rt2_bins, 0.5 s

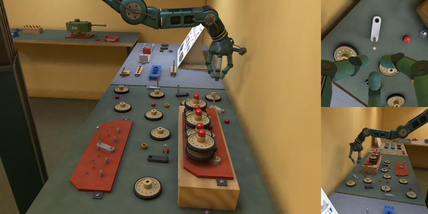R 656 -171 150, 0 0 -100, -99 13 0, 20, tips 0 -18 152, 16 9 152, -16 9 152. Base. Camera 56 -965 500, 36 81 -46, 92 -39 2

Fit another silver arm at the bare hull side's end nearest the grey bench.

0 129 128 91 128 128 128 221 128 128 128 128 128 128 128 128 128 128 128 128
